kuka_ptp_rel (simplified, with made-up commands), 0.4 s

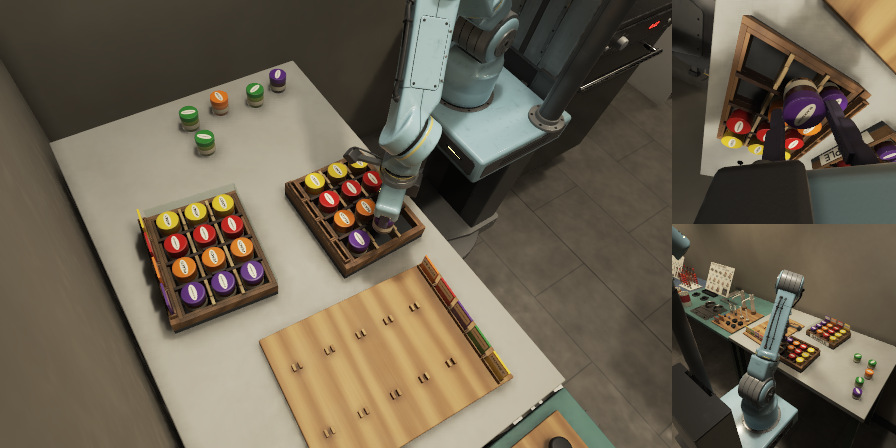R joints -7 36 28 111 -37 47 -91, 475 225 112, -1 0 -100, 77 64 -1, 41. Torso joints 530. Base. Camera 914 581 861, -36 -41 -84, -83 55 9

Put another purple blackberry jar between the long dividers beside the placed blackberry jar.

PTP_REL {A1 -1.68, A2 3.63, A3 -2.33, A4 0.89, A5 -1.45, A6 -5.20, A7 3.80}
GRIP(31.1)
